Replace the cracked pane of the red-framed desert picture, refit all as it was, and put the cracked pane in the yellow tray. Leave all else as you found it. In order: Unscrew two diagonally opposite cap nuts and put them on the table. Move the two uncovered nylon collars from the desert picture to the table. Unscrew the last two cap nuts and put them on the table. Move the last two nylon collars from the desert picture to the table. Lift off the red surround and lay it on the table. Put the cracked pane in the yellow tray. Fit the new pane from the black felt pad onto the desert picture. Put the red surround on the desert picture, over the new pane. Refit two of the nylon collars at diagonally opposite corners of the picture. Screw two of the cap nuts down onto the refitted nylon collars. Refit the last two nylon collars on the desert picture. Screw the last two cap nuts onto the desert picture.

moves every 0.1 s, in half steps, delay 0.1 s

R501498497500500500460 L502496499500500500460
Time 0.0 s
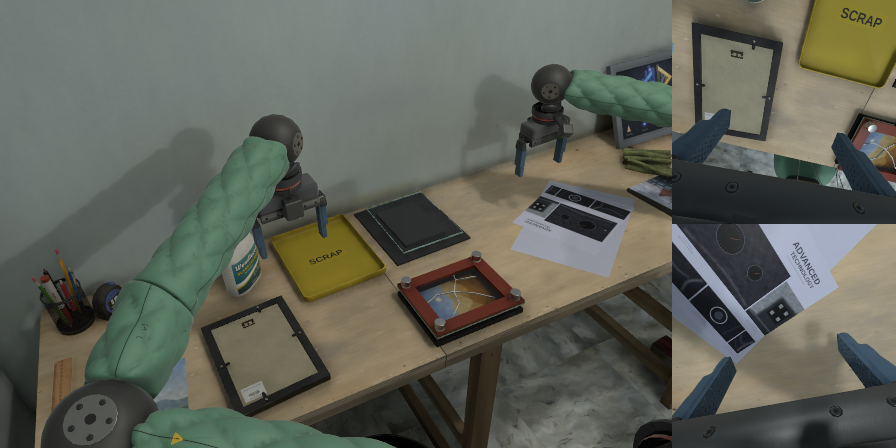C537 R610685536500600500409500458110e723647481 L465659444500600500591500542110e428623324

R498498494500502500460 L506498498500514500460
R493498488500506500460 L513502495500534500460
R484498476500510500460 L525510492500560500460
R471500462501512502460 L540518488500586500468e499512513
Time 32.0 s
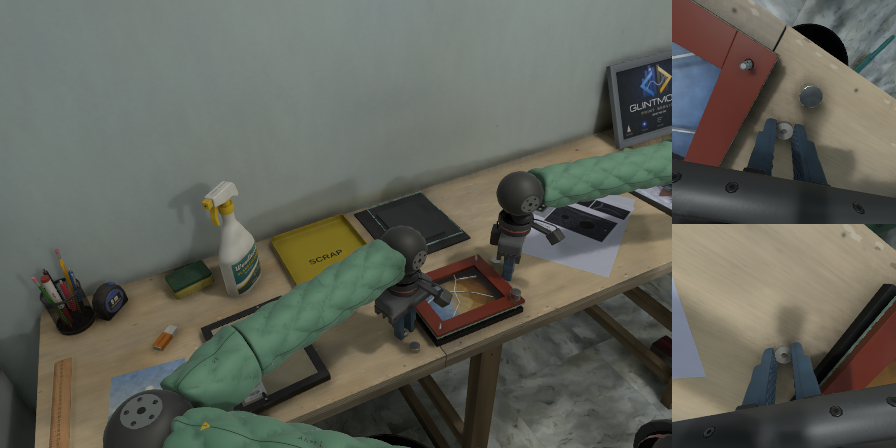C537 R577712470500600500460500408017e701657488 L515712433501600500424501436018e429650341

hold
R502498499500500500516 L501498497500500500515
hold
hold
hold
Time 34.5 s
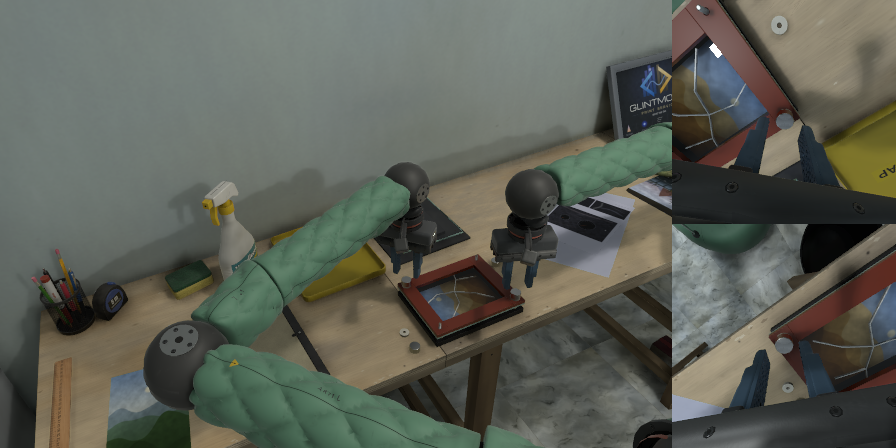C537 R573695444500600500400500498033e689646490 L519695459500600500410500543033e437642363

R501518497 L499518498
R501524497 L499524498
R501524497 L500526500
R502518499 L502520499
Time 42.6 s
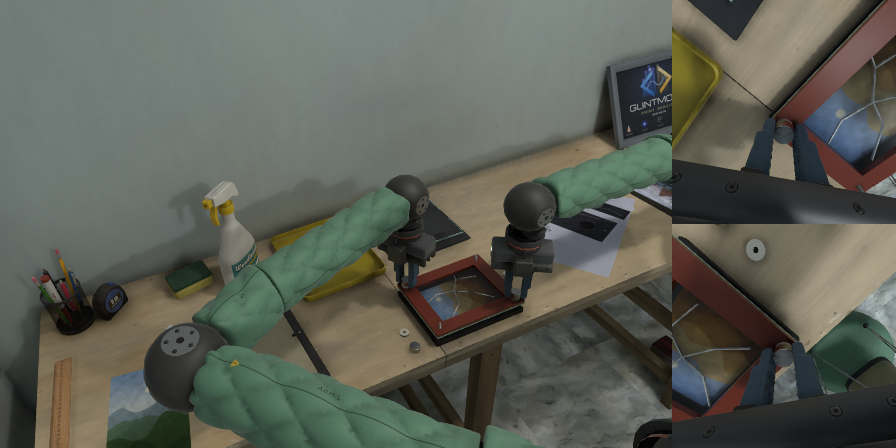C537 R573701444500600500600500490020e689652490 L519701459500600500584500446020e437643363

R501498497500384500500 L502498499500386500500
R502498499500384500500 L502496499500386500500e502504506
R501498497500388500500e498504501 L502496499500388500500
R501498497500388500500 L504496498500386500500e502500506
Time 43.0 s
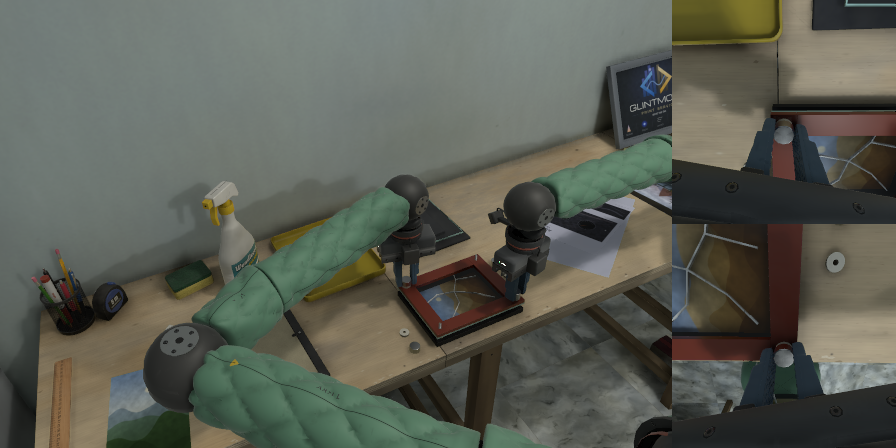C537 R573701444500600500574500568020e689653490 L519701459500600500596500526020e437643363

R501498497500386500500 L504496498500384500500
R502498499500390500510 L504498498500390500510e502494506
R502498499500426500508 L504498498500428500507
L504498498500472500500
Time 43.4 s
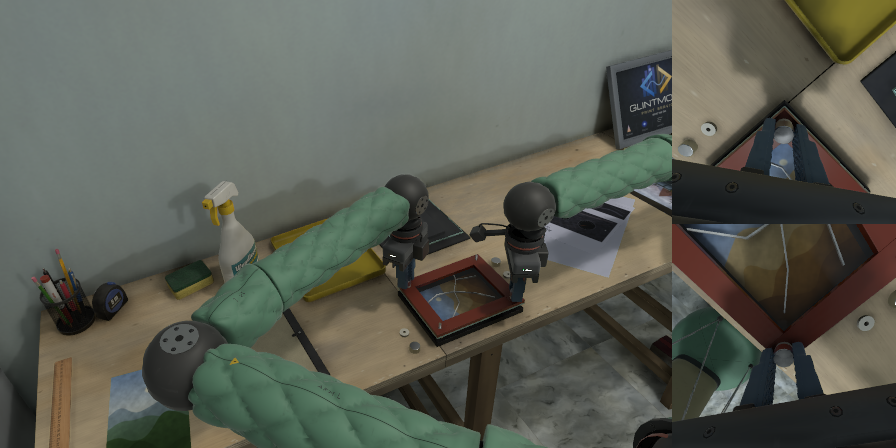C537 R573701444500600500502500600020e689652490 L519701459500600500547500588020e437642363

hold
R501498497500506500500 L502496499500504500500
R501498497500542500500 L502496499500542500500
R502498499500584500500e500504500 L502496499500586500500
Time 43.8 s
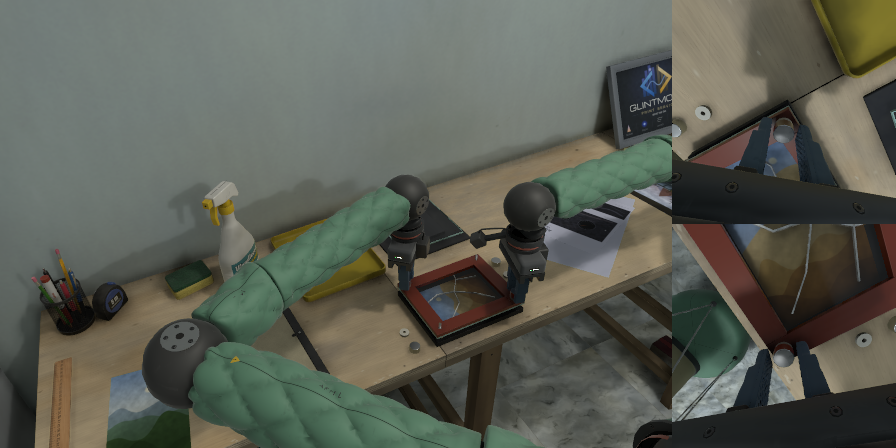C537 R573701444500600500491500600028e689653491 L519701458500600500536500593027e437641363

R502496499500608500500 L502498499500608500500
R502496499500614500500 L500496500500614500500e503508507
R502498499500612500500 L499496498500612500500
R502498499500614500500e500500500 L501496497500614500500e503508507
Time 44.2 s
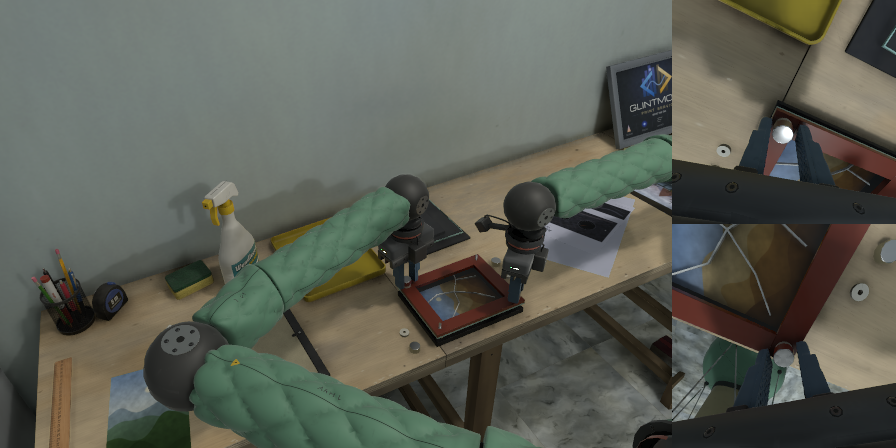C537 R573701444500600500557500582028e689653490 L519701459500600500588500548027e437643363

R501498497500614500500 L504498498500614500500
R501496497500616500500 L502498499500616500500e503506507
R502498499500616500500 L502498499500616500500
R502496499500614500500e500502500 L502496499500614500500
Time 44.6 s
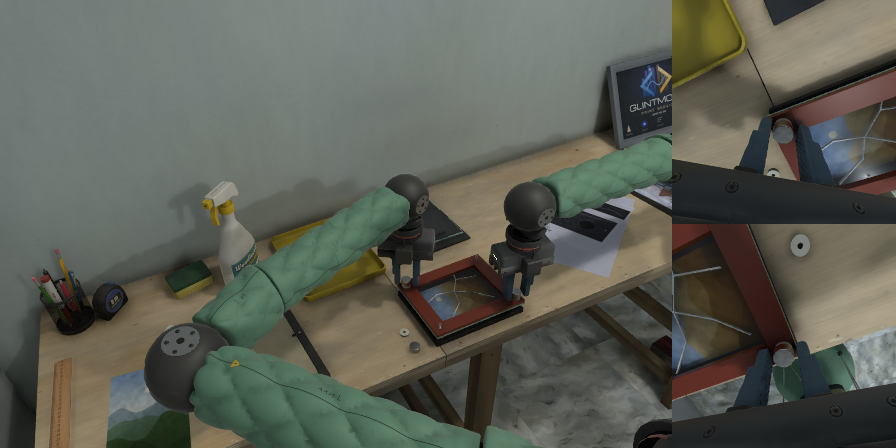C537 R573701444500600500600500502028e689652490 L519701459500600500590500457027e437643363

R502498499500612500500 L502498499500612500500
R502498499500614500500 L501498497502614499500e502508504
R501498497499614498500e494500500 L501498497502614499500
R499496498499614498500 L502496499501614502500e503504507
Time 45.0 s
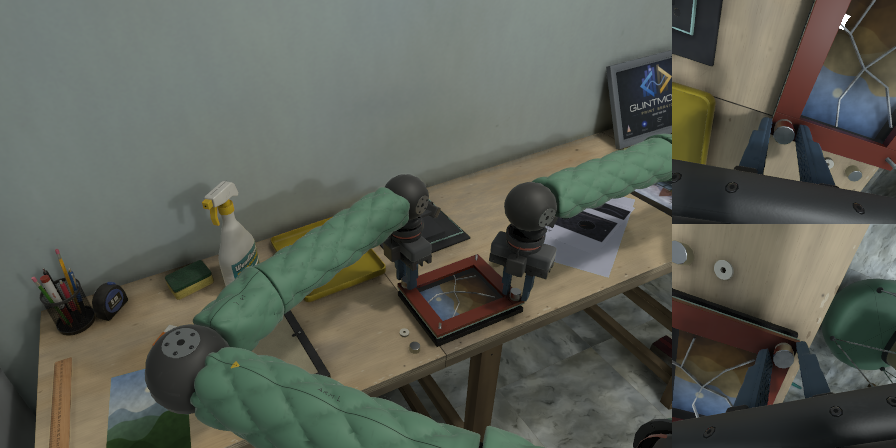C537 R573701444499600500577500436028e689652490 L519701459500600500539500408027e437644363

R500496500500614500500 L502498499501614502500
R502496499500614500500 L502496499500614500500
R504500498500614500500 L501498497500614500500e502512506
R502498499500612500500 L502496499500612500500
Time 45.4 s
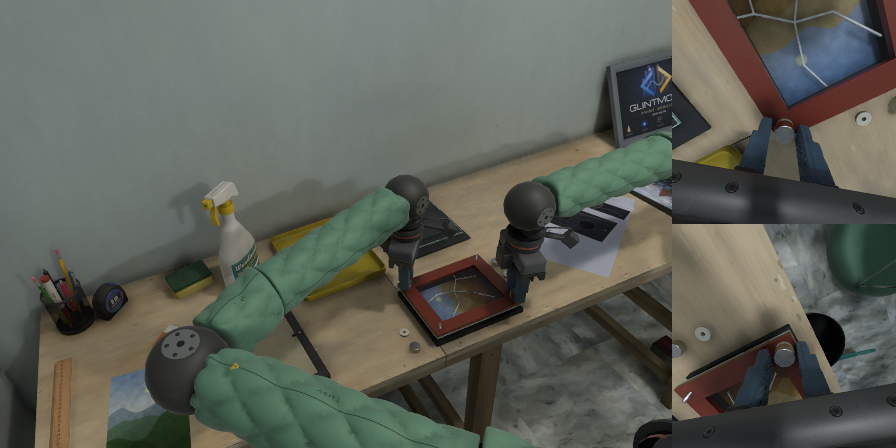C537 R573701444500600500504500400028e689651490 L519701458500600500458500409027e437645363

R502498499500614500500 L502496499500614500500e503506507
R501498497500614500500 L502498499500614500500
R501496497500616500500 L502496499500616500500e502504506
R502498499500614500500e500502500 L501498497500612500500
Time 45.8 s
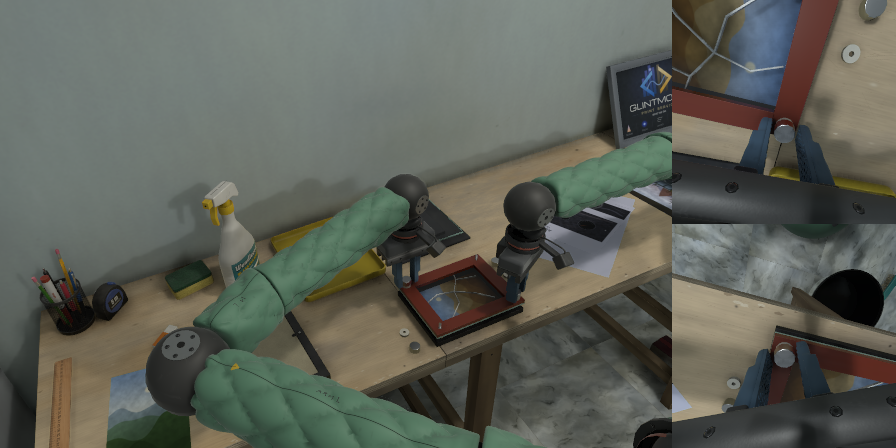C537 R573701444500600500429500430028e689651491 L519701459500600500405500470027e437646363

R502498499500610500472 L502496499500610500473
R502496499500578500500 L502494499502578499500
R501500497500532500500 L502500499500532500500
L502498499500506500500
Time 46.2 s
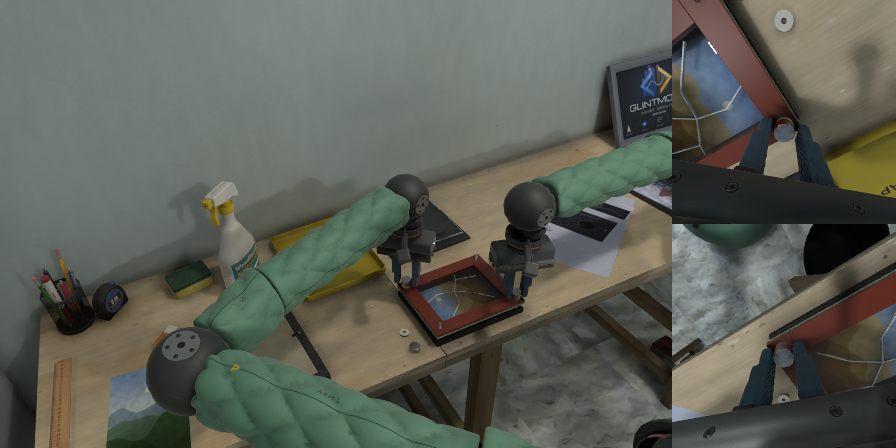C537 R573701444500600500400500495020e689650491 L519701459500600500409500541026e437646363

R502498499500496500500 L502498499500498500500
R502498499500462500500 L502498499500462500500
R502498499500418500500e498504501 L502498499500418500500e502500506
R502498499500394500500 L502498499500394500500
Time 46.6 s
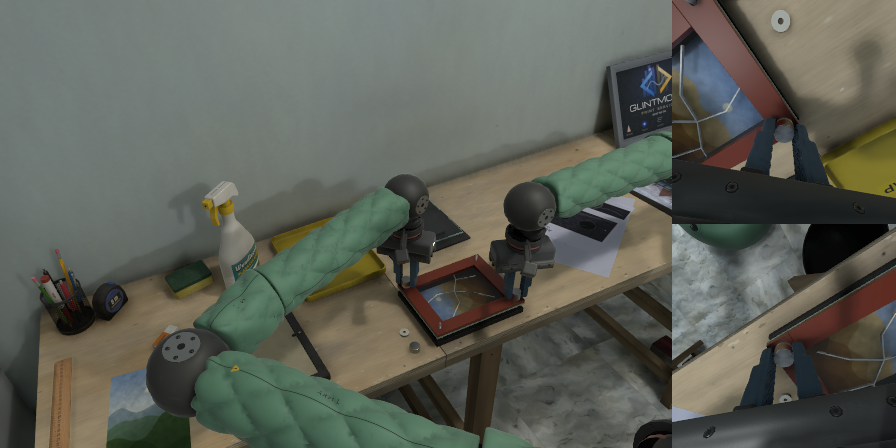C537 R573701444500600500401500487020e689651490 L519701459500600500406500534020e437646363

R502498499500386500500 L502498499500386500500
R502498499500386500500e498506501 L502498499500386500500e502502506
R502498499500386500500 L502498499500386500500
R502498499500386500500 L502498499500386500500
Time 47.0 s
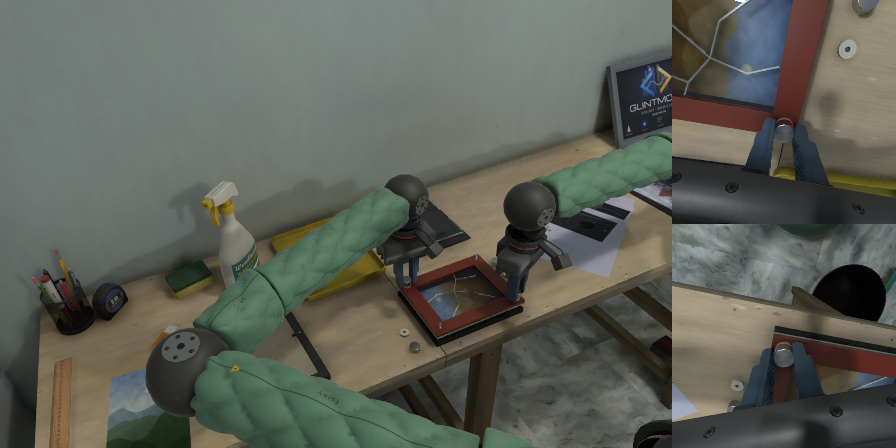C537 R573701444500600500448500414020e689651491 L519701459500600500415500447020e437645363

R502498499500386500500e500508500 L502498499500384500500e502504506
R502498499500388500500 L502498499500386500500
R502498499500384500500 L502498499500386500500e502500506
R502498499500386500500 L502498499500386500500
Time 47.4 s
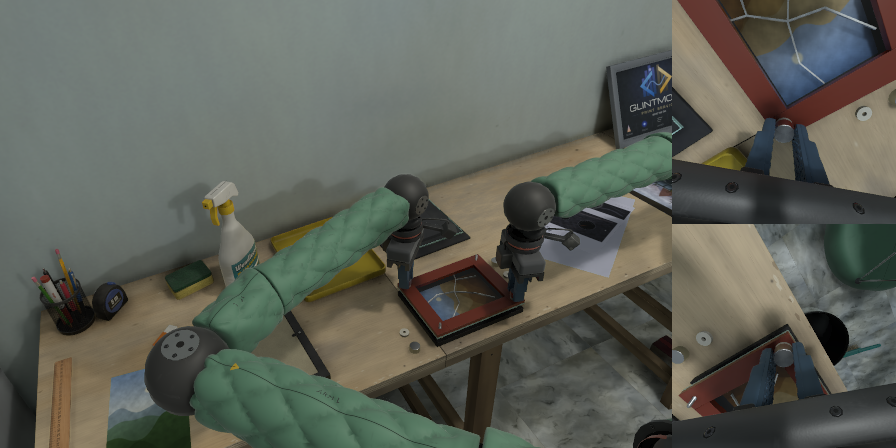C537 R573701444500600500518500402020e689651490 L519701458500600500472500404020e437645363

R502498499500386500500e503506501 L502498499500386500500e502500506
R502498499498384501500 L502498499500384500500
R502498499498388501500 L502498499500388500500e502500506
R502498499500388500500 L503498501500386500500
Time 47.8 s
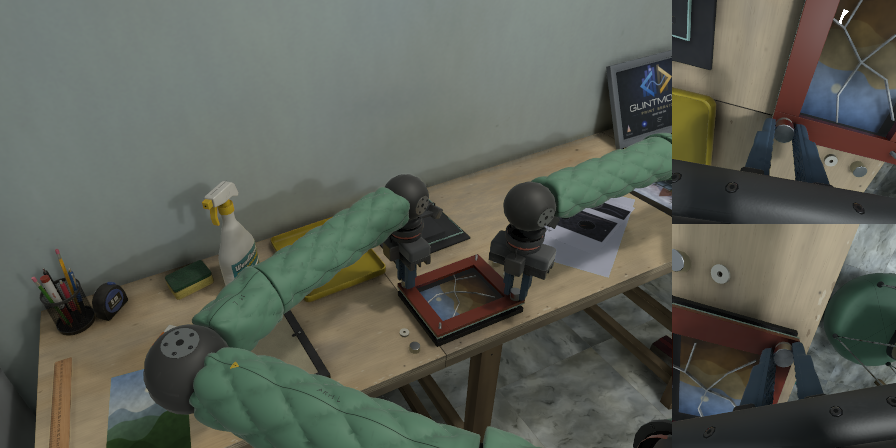C537 R573701444500600500590500456020e689652490 L519701458500600500560500420020e437644363

R502498499500384500500e498504501 L503498501500384500500e503500507
R502498499500384500500 L502498499500384500500
R502498499500386500500 L502498499500386500500e502500506
R502498499500384500500 L502498499500386500500
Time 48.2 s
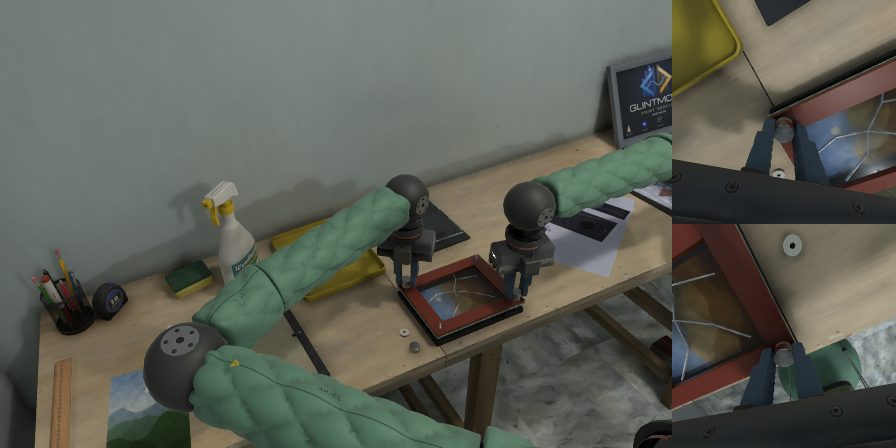C537 R573701444500600500593500536020e689652491 L519701458500600500600500491020e437643363

R502498499500384500500e503504501 L502498499500384500500
R502498499498386501500 L502498499500386500500
R501498497498384501500 L502498499500384500500e502500506
R501498497498386501510 L502498499500386500510
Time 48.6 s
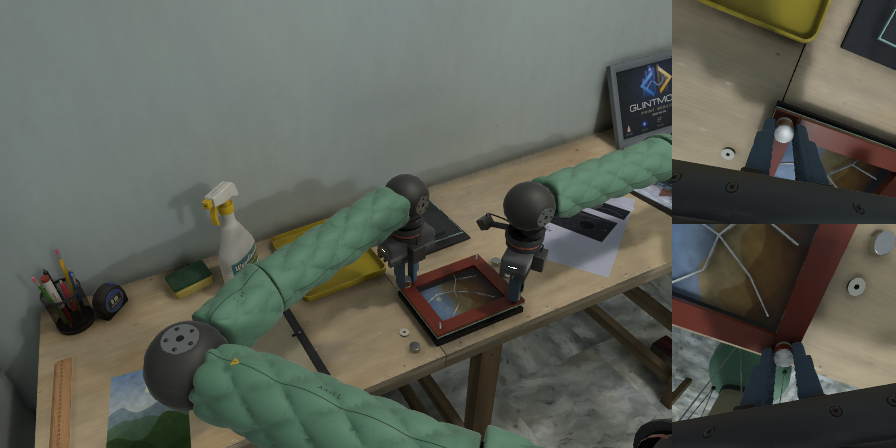C537 R573701444500600500545500589020e689652491 L519701458500600500581500559020e437642363

R501498497498418501508 L502498499500418500507
R501498497498466501500e497502499 L502498499500466500500
R502498499 Le502500506
R502496499500500500500
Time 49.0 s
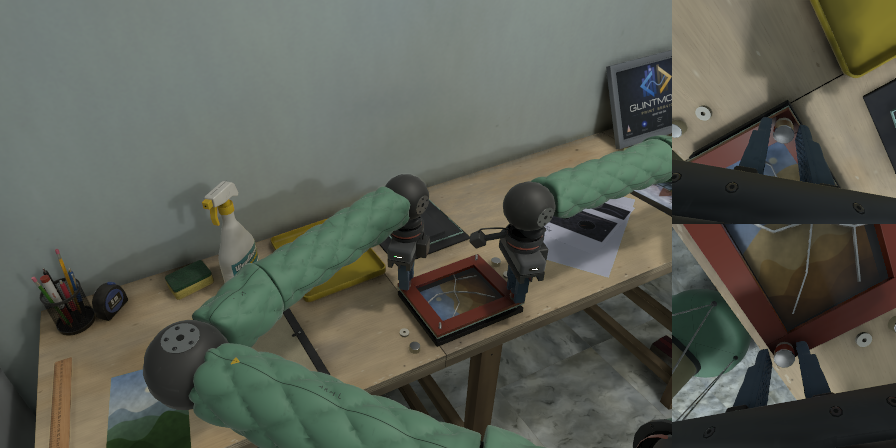C537 R573701444500600500489500599028e689653491 L519701459500600500535500594027e437642363

hold
L502498499500500500500
hold
hold
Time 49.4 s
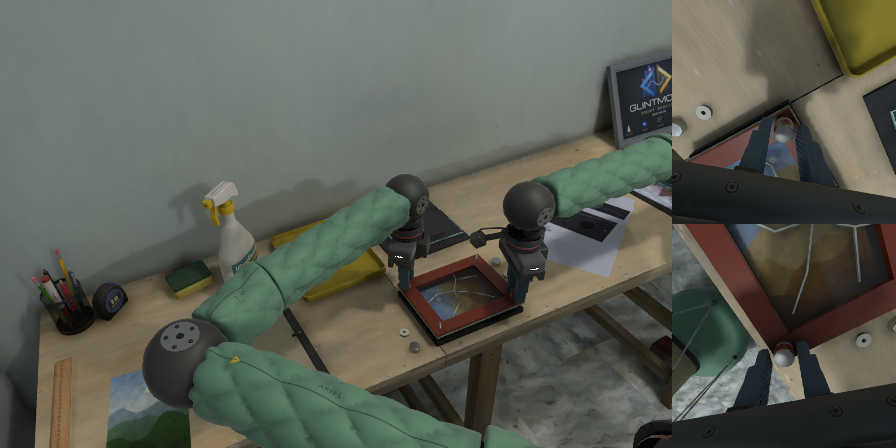C537 R573701444500600500489500599028e689652491 L519701459500600500535500594027e437641363

R501498497500546500500 L501498497500546500500
R501498497500592500500 L501498497500592500500e503510507
R502498499500614500500 L502498499500612500500
R502498499500614500500 L502496499500614500500e503506507
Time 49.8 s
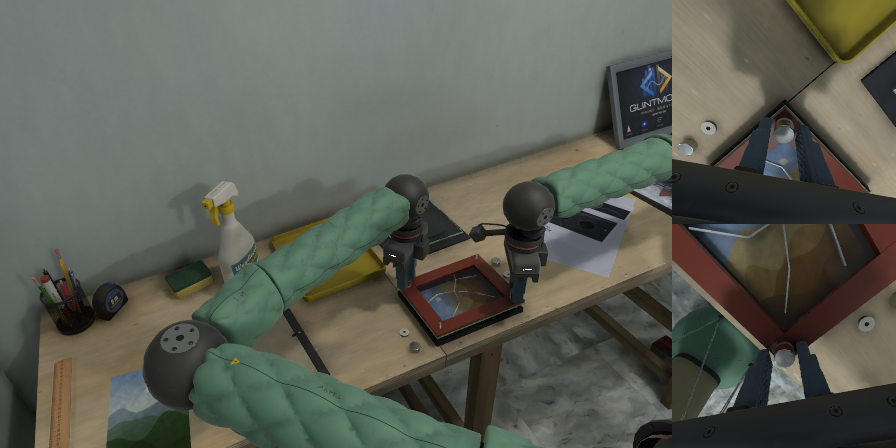C537 R573701444500600499531500595028e689652490 L519701458500600500571500571027e437642363

R502498499500612500500 L502498499500614500500
R502498499502612499500e496500500 L502496499500614500500
R502498499502614499500 L502496499500612500500
R501496497500614500500 L501496497500612500500e503508507
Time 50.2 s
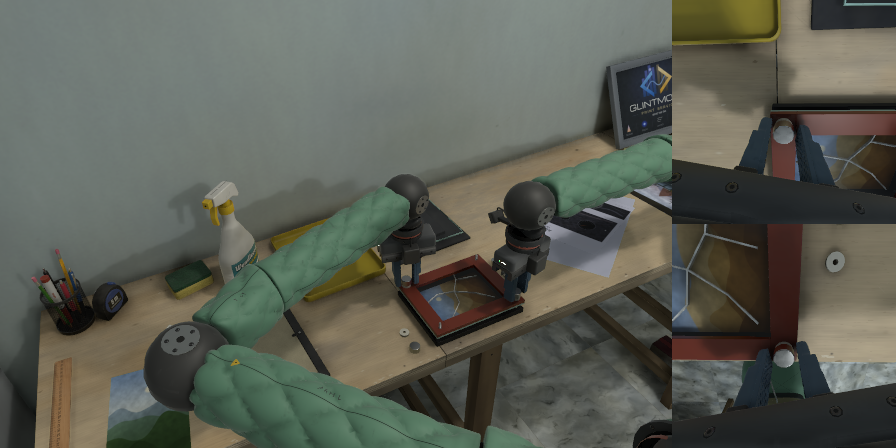C537 R573701444500600500586500551028e689652490 L519701459500600500600500506027e437643363

R501496497500612500500 L501498497500612500500
R502498499500614500500 L502498499500616500500e503508507
R502500499500612500500e500500500 L502500499500612500500
R502498499500614500500 L502496499502612499500e502506504
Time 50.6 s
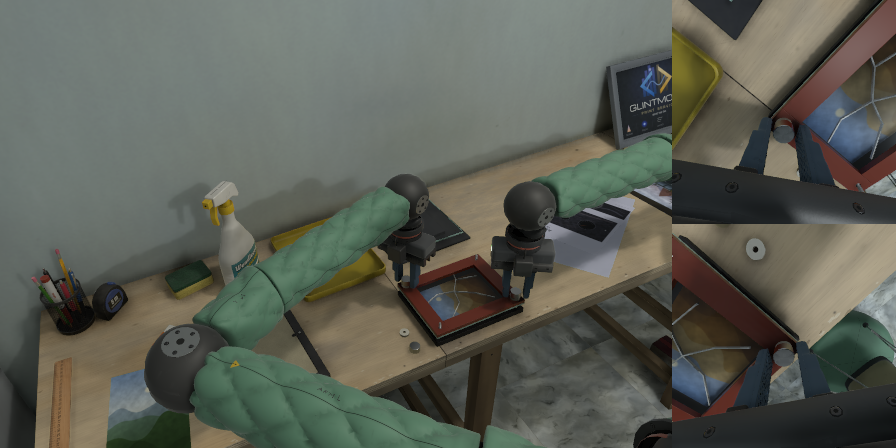C537 R573701444500600500595500470028e689652490 L519701458500600500571500430027e437644363

R502496499500614500500 L501496497502614499500
R501496497500612500500 L501496497501612502500e503508507
R501498497500614500500 L502498499501614502500
R502498499500614500500 L503496501500614500500e503504507
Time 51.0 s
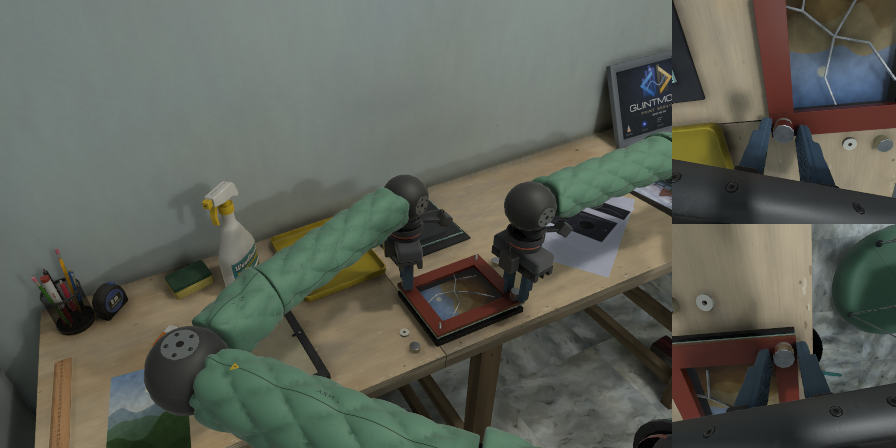C537 R573701444500600500542500409028e689651490 L519701458500600500497500400027e437645363

R502498499500612500500 L502498499500612500500
R502496499500616500500 L502496499500616500500
R502496499500612500500e498502501 L501496497500614500500e502506506
R502498499500612500500 L501498497500612500500
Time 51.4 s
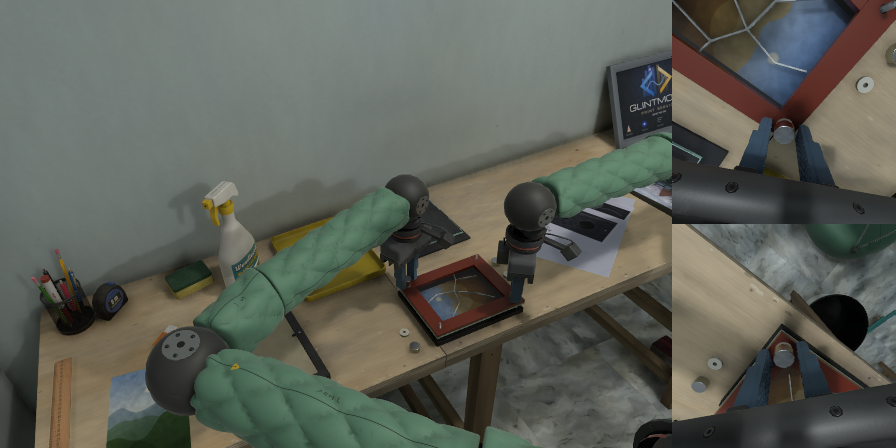C537 R573701444500600500461500408028e689651490 L519701459500600500424500435027e437645363

R501498497500612500500 L502498499500612500500
R501498497500614500500e498502501 L502496499500614500500e503508507
R502498499500610500472 L502496499500610500473
R502496499500574500500 L501496497500574500500
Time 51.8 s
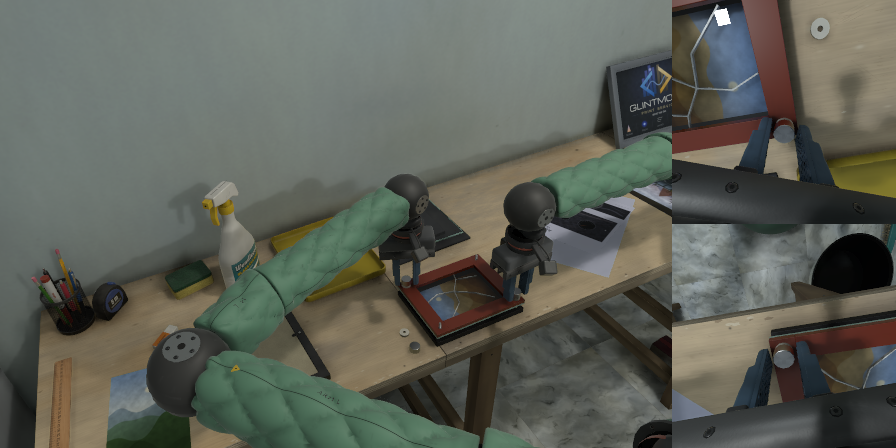C537 R573701444500600501403500476028e689650491 L519701459500600500402500522027e437646363

R502498499500530500500
L502498499500504500500
R502498499500494500500 L502498499500496500500
R502498499500458500500 L502498499500458500500e502500506
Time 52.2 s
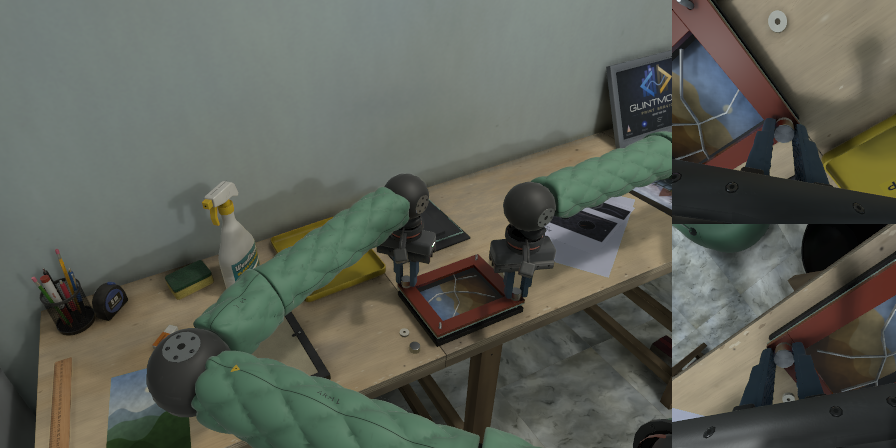C537 R573701444500600500400500498020e689650491 L519701459500600500410500543020e437646363

R502498499500414500500 L502498499500414500500
R502498499500392500500e503504501 L502498499500392500500
R501498497500388500500 L502498499500388500500e502504506
R501498497500386500500 L502498499500386500500
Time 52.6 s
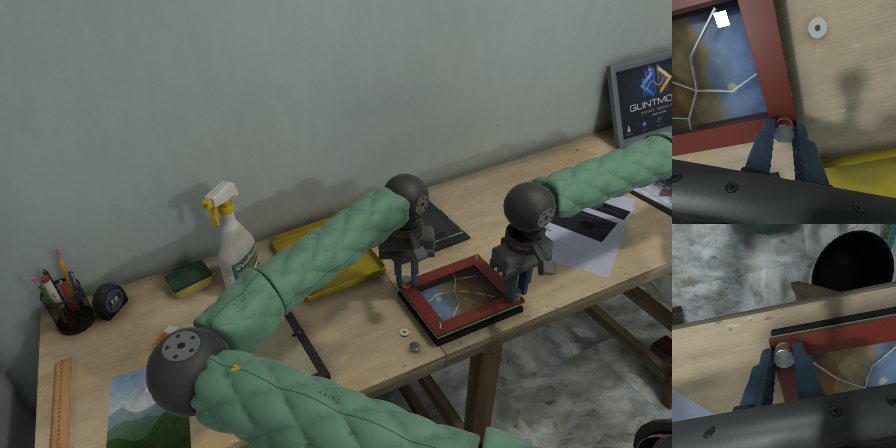C537 R573701444500600501414500449020e689650491 L519701459500600500400500494020e437646363

R499498498498386501500 L502498499500388500500e502502506
R499498498498386501500 L502498499500386500500
R499498498498386501500 L502498499500386500500e502500506
R499498498498384501500 L502498499500384500500
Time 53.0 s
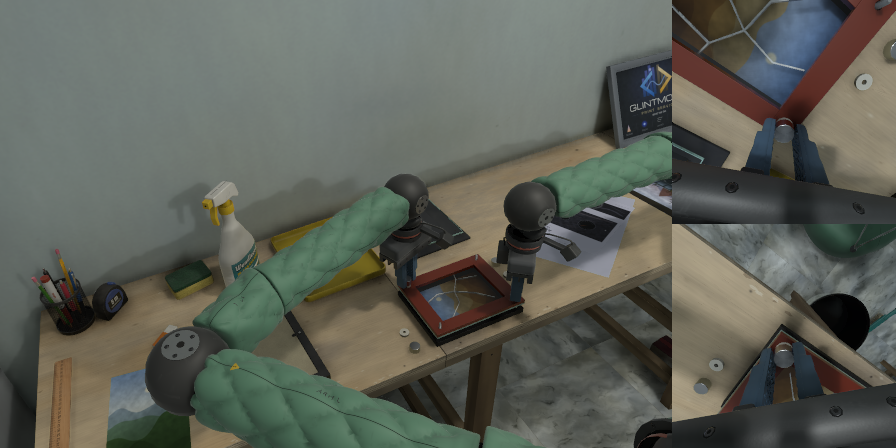C537 R573701444500600501478501402020e689651491 L519701459500600500436500423020e437645363

R501498497498388501500 L502498499500388500500e502502506
R501498497498386501500e497506499 L502498499500386500500
R501498497498386501500 L502498499500386500500e502502506
R501498497498388501500 L502498499500388500500
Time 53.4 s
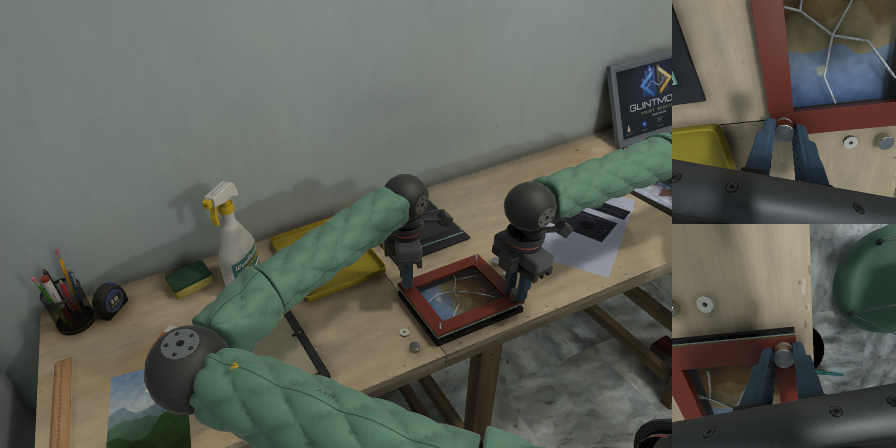C537 R573701444500600501559501419020e689651490 L519701459500600500516500401020e437644363

R501498497500384500500 L502498499500384500500e503500507
R501498497500388500500 L502498499500386500500
R501498497500384500500 L502498499500384500500e502500506
R501498497500386500500 L502498499500386500500
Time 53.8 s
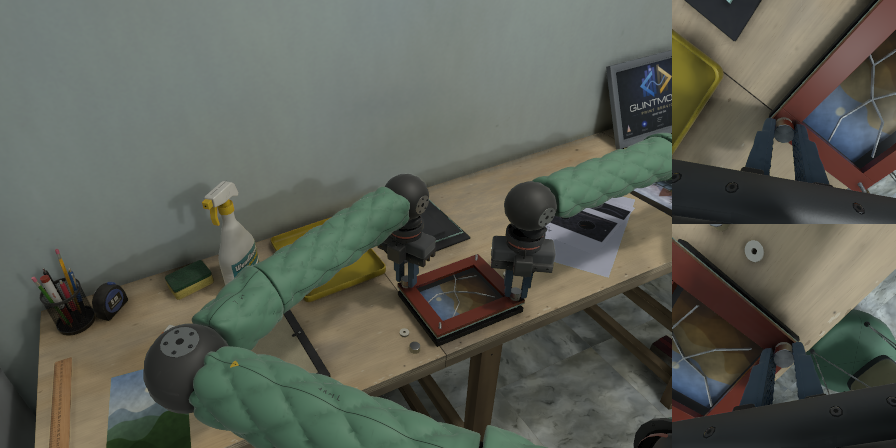C537 R573701444500600500599501488020e689652490 L519701459500600500583500445020e437644363

R501498497500388500500e498506501 L502498499500388500500e502498506
R502496499500386500500 L502498499500386500500
R502496499500384500500 L502496499500384500500
R502494499500384500500e498506501 L502496499500384500500e503500507
